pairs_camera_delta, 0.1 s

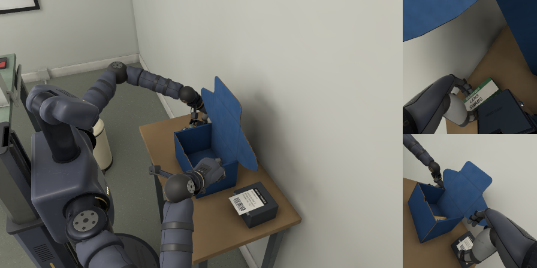R 25 139 963, 20 49 85, 50 -80 34, 65, tips 15 6 125, 24 86 125, 7 87 125, -10 40 66, -21 39 59. L 54 -48 1480, 5 62 78, -99 13 -4, 35, tips 15 -22 124, 24 -72 125, 7 -72 125, -10 -40 59, -21 -40 53. Base. Camera 1738, 0 -75 -66

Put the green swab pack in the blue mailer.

R: position x=+0 y=+0 z=+0 grip=+1 thumb thumb_x=+0 thumb_y=+0 thumb_z=+0 index index_x=+0 index_y=+0 index_z=+0 middle middle_x=+0 middle_y=+0 middle_z=+0 ring ring_x=+0 ring_y=+0 ring_z=+0 little little_x=+0 little_y=+0 little_z=-1 | L: position x=-3 y=-15 z=-1 rotation rx=-0.3 ry=+0.4 rz=+0.0 grip=-15 thumb thumb_x=+1 thumb_y=-11 thumb_z=-2 index index_x=-1 index_y=+5 index_z=-1 middle middle_x=+0 middle_y=+5 middle_z=-1 ring ring_x=+0 ring_y=-1 ring_z=-2 little little_x=+0 little_y=+0 little_z=+0 | base forward=+0 left=+0 turn_left=+0.0
